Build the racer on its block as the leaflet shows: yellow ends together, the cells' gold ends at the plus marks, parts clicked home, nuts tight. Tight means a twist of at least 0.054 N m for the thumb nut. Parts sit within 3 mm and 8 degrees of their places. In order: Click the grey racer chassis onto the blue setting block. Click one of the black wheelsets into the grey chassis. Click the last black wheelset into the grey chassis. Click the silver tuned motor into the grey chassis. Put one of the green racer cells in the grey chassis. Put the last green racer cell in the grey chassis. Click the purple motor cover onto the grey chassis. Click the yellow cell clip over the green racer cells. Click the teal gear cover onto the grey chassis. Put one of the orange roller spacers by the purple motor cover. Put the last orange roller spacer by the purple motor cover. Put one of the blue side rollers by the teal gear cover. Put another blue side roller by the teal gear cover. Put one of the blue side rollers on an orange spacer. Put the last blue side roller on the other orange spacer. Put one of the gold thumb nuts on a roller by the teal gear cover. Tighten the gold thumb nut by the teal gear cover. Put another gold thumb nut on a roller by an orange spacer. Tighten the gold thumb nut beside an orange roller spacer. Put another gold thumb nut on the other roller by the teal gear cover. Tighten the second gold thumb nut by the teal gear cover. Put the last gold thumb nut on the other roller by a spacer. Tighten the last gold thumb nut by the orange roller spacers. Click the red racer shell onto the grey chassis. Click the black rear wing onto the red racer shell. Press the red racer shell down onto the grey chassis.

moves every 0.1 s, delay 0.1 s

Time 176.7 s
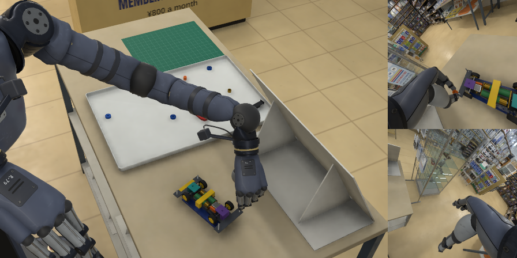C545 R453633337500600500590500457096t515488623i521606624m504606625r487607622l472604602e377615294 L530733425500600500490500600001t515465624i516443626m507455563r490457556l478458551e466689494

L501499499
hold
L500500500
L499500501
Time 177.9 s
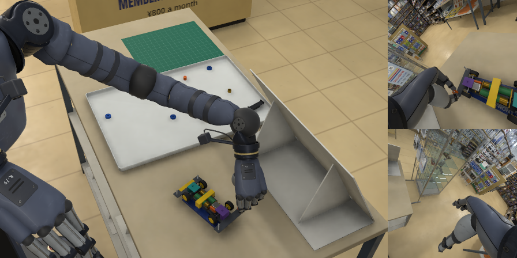C545 R453633337500600500590500457096t515488623i521606624m504606625r487607622l472604602e377615294 L530738425500600500490500600001t515465624i516443626m507455563r490457556l478458551e466690493

L500502500t500501500i500499500
Lt500502500i500498500
Lt500503500i499497500
hold
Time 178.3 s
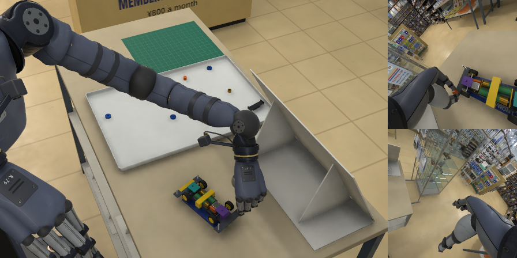C545 R453633337500600500590500457096t515488623i521606624m504606625r487607622l472604602e377615294 L530739425500600500490500600004t515467624i516441626m507455563r490457556l478458551e466690493

Li499497500m500500501r500500501l500500501
Li500498500m500502504r500502504l500501504
Lm500503505r500501503l500501503
Lm500501504r500502506l501502505
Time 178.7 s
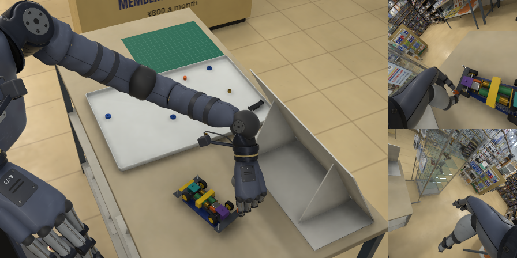C545 R453633337500600500590500457096t515488623i521606624m504606625r487607622l472604602e377615294 L530739425500600500490500600006t515468624i515438626m507457566r490458559l478459554e466690493

Lm500500503r500501504l501500503
Lm500500502r500500504l500500503
Lm500500502r500500502l500500502
L500498500m500500502r500500502
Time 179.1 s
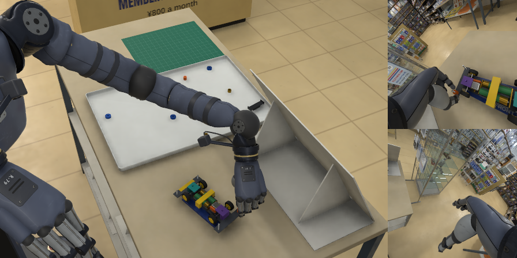C545 R453633337500600500590500457096t515488623i521606624m504606625r487607622l472604602e377615294 L530739425500600500490500600006t515468624i516438626m507457569r490459564l478460557e466690493

L500490500m499500502r500500502
L499481503t500504500i500497500m499500502r500500502l501500501
L496478515500498500500m500500502
L492480530500495500500m500500502
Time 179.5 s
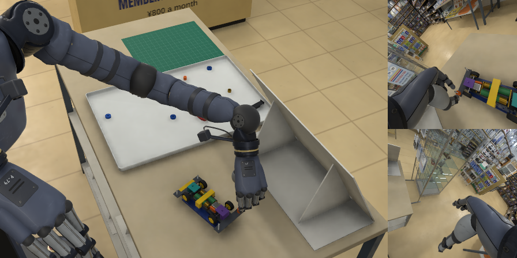C545 R453633336500600500590500457096t515488623i521606624m504606625r487607622l472604602e377615294 L530732428500600500489500599010t515471624i516436626m506457572r490459566l479460559e465689496

L489487543500493500500m500500502l500501501
L487494550500491501500i499499500m500499502
L487498552500491501500
L487498551500492501500
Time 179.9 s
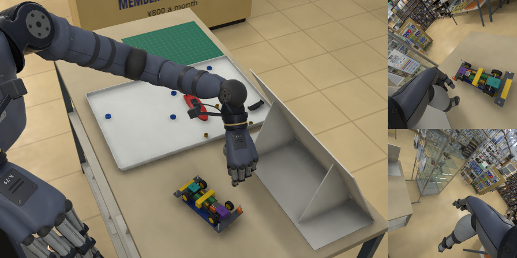C545 R453633337500600500591500457096t515488623i521606624m504606625r487607622l472604602e377615294 L525728448500600500477500597012t515472624i515434626m506456574r490459566l479461560e456687515

L487498551500492500500
L486499552500491500500
L486499552500491500500
L486500552500491501500
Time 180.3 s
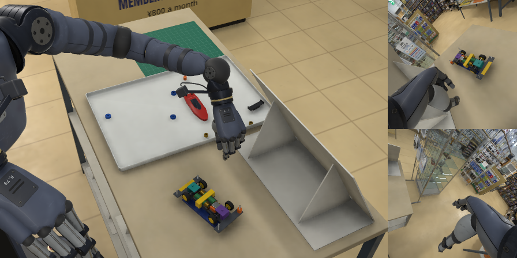C545 R453633337500600500591500457096t515488623i521606624m504606625r487607622l472604602e377615294 L519728470501600500464500593012t515472624i515434626m506456575r490459566l479461560e444679533

L487501551500491501500e471482527
L487502551500492501500e470486522
L486503552501492500500e469490518
L486503552501491500500
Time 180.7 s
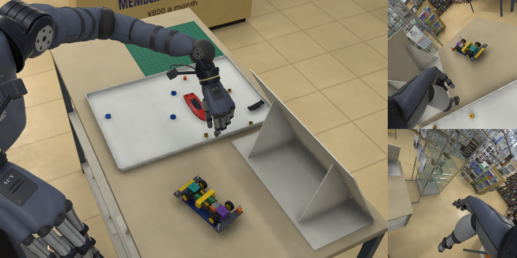C545 R453633337500600500590500457096t515488623i521606624m504606625r487607622l472604602e377615294 L513728493500600500453500588012t515472624i515434626m506456575r490459566l479461560e431673543

L486504552500491501500
L487505552500492501500
L487506552501492501500
L486506551501491501500
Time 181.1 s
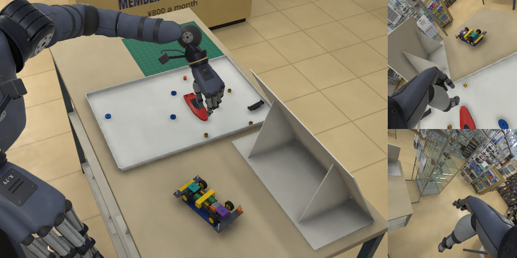C545 R453633337500600500590500457096t515488623i521606624m504606625r487607622l472604602e377615294 L508730515500600500442500581012t515472624i515434626m506456575r490459566l479461560e418674546

L486506551501491500500
L486506552500491500500
L486507552500491501500
L487507551501491501500
